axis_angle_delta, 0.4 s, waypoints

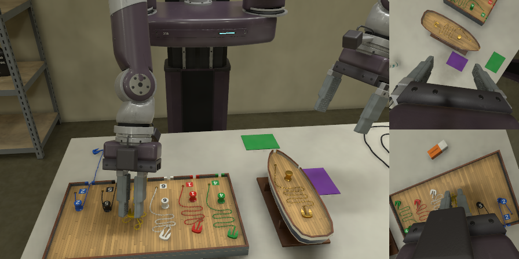R 614 -147 59, 49 -6 -87, -13 -99 -1, 18. L 501 256 182, 19 -33 -93, -92 -38 -5, 94. Camera 1048 -43 493, -85 2 -52, 3 100 0

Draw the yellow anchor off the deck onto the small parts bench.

right position: -3.7 0.9 -0.1; rotation: 0.03 0.46 0.89 1.1; gripper: 1.2
